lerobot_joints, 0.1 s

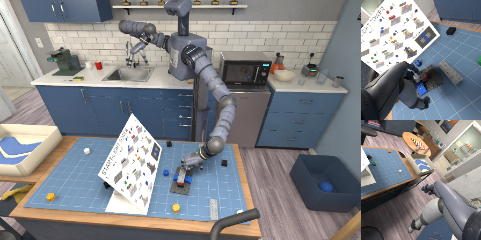R joints 112 16 -79 126 82 -104 107, 372 10 448, 0 0 -100, 100 0 0, 96, tips 15 -12 123, 21 106 124, 4 106 125, -13 107 122, -28 104 102. L joints -24 51 39 68 91 -78 -84, 296 628 80, 0 0 -100, -80 60 0, 45, tips 14 -6 121, 15 -88 123, 6 -43 74, -10 -41 66, -21 -40 59. Torso joints 905. Base. Camera 599 1170 819, -33 -75 -57, -91 41 -1
{"right_j1.pos": 111.9, "right_j2.pos": 16.3, "right_j3.pos": -79.1, "right_j4.pos": 126.0, "right_j5.pos": 81.9, "right_j6.pos": -103.6, "right_j7.pos": 107.3, "right_grip.pos": 100, "right_thumb_x.pos": 14.9, "right_thumb_y.pos": -12.0, "right_thumb_z.pos": 123.1, "right_index_x.pos": 21.1, "right_index_y.pos": 105.7, "right_index_z.pos": 124.2, "right_middle_x.pos": 3.9, "right_middle_y.pos": 106.3, "right_middle_z.pos": 125.3, "right_ring_x.pos": -12.5, "right_ring_y.pos": 106.7, "right_ring_z.pos": 121.6, "right_little_x.pos": -28.2, "right_little_y.pos": 104.4, "right_little_z.pos": 102.2, "left_j1.pos": -24.4, "left_j2.pos": 50.5, "left_j3.pos": 39.1, "left_j4.pos": 68.4, "left_j5.pos": 91.0, "left_j6.pos": -78.3, "left_j7.pos": -83.8, "left_grip.pos": 47, "left_thumb_x.pos": 13.7, "left_thumb_y.pos": -5.9, "left_thumb_z.pos": 121.3, "left_index_x.pos": 15.3, "left_index_y.pos": -88.4, "left_index_z.pos": 122.6, "left_middle_x.pos": 6.0, "left_middle_y.pos": -43.4, "left_middle_z.pos": 74.3, "left_ring_x.pos": -9.7, "left_ring_y.pos": -40.5, "left_ring_z.pos": 66.1, "left_little_x.pos": -21.0, "left_little_y.pos": -39.5, "left_little_z.pos": 59.1, "t1.pos": 904.6, "forward.pos": 0.0, "left.pos": 0.0, "turn_left.pos": 0.0}

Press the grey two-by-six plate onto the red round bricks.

{"right_j1.pos": 111.9, "right_j2.pos": 16.0, "right_j3.pos": -79.2, "right_j4.pos": 125.6, "right_j5.pos": 81.7, "right_j6.pos": -103.6, "right_j7.pos": 107.2, "right_grip.pos": 100, "right_thumb_x.pos": 14.9, "right_thumb_y.pos": -12.0, "right_thumb_z.pos": 123.1, "right_index_x.pos": 21.1, "right_index_y.pos": 105.6, "right_index_z.pos": 124.3, "right_middle_x.pos": 3.9, "right_middle_y.pos": 106.3, "right_middle_z.pos": 125.3, "right_ring_x.pos": -12.6, "right_ring_y.pos": 106.7, "right_ring_z.pos": 121.6, "right_little_x.pos": -28.2, "right_little_y.pos": 104.3, "right_little_z.pos": 102.2, "left_j1.pos": -21.3, "left_j2.pos": 50.0, "left_j3.pos": 36.2, "left_j4.pos": 63.5, "left_j5.pos": 90.6, "left_j6.pos": -77.4, "left_j7.pos": -87.5, "left_grip.pos": 47, "left_thumb_x.pos": 13.8, "left_thumb_y.pos": -6.0, "left_thumb_z.pos": 121.2, "left_index_x.pos": 15.3, "left_index_y.pos": -88.4, "left_index_z.pos": 122.6, "left_middle_x.pos": 6.0, "left_middle_y.pos": -43.5, "left_middle_z.pos": 74.4, "left_ring_x.pos": -9.8, "left_ring_y.pos": -40.5, "left_ring_z.pos": 66.2, "left_little_x.pos": -20.8, "left_little_y.pos": -39.5, "left_little_z.pos": 59.1, "t1.pos": 904.5, "forward.pos": 0.1, "left.pos": 0.0, "turn_left.pos": 0.0}
